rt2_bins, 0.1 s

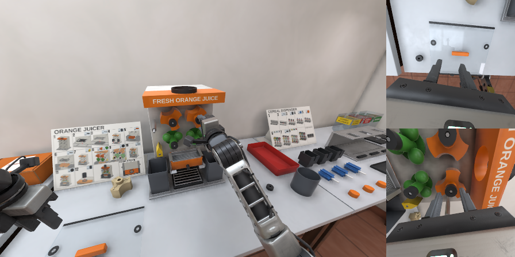R 601 -85 344, 99 17 0, -3 17 99, 42. L 353 341 193, 15 0 -99, 0 -100 0, 42. Base. Camera 132 -8 541, 90 -8 -42, -9 -100 0

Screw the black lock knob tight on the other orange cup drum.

0 127 131 134 123 127 128 251 128 128 128 128 128 128 159 128 128 128
